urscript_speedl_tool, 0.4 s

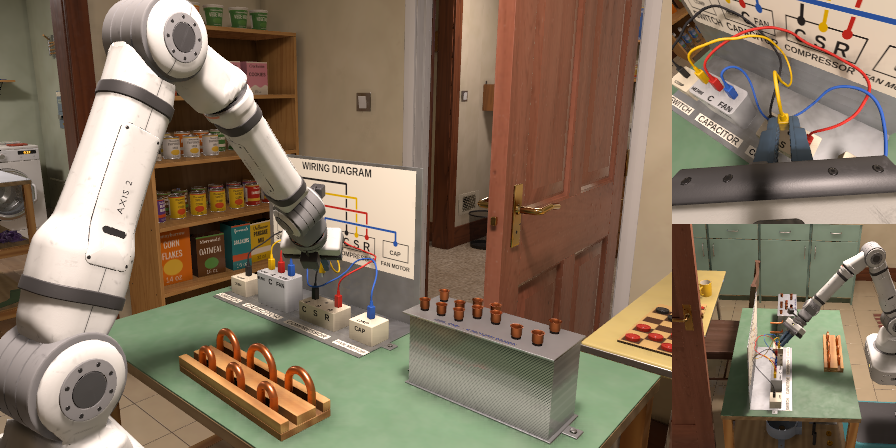R -34 341 1108, 13 65 75, 98 0 -17, 11. Base. Camera 1296, 0 23 97, 100 1 0

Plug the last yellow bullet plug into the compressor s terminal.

speedl(in_tool([-0.055, 0.009, 0.066, -0.26, -0.10, 0.24]), a=5)
rq_move(255)
set_base([0.000, 0.000, 0.000])
